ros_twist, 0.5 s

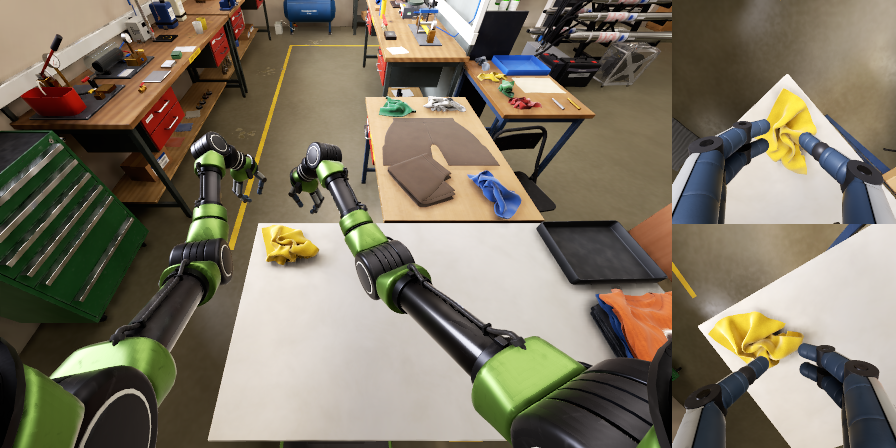R 706 101 236, -1 1 -100, -38 -93 0, 32, tips 0 -25 145, 12 24 147, -12 24 147. L 762 298 235, 0 0 -100, 67 -74 0, 31, tips 0 25 145, 12 -23 146, -12 -23 146. Base. Head 0 52. Camera 112 2 893, 62 0 -79, 0 -100 0

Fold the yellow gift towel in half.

right_twist: {linear: {x: 0.001, y: 0.001, z: -0.087}, angular: {x: 0.00, y: 0.00, z: 0.00}}
right_gripper: {position: 0.032}
right_thumb: {thumb_x: 0.000, thumb_y: 0.000, thumb_z: 0.000}
right_index: {index_x: 0.000, index_y: 0.000, index_z: 0.000}
right_middle: {middle_x: 0.000, middle_y: 0.000, middle_z: 0.000}
left_twist: {linear: {x: 0.000, y: -0.002, z: -0.087}, angular: {x: 0.00, y: 0.00, z: 0.00}}
left_gripper: {position: 0.032}
left_thumb: {thumb_x: 0.000, thumb_y: 0.000, thumb_z: 0.000}
left_index: {index_x: 0.000, index_y: 0.000, index_z: 0.000}
left_middle: {middle_x: 0.000, middle_y: 0.000, middle_z: 0.000}
cmd_vel: {linear: {x: 0.000, y: 0.000}, angular: {z: 0.000}}
head: {pan: 0.00, tilt: 0.00}
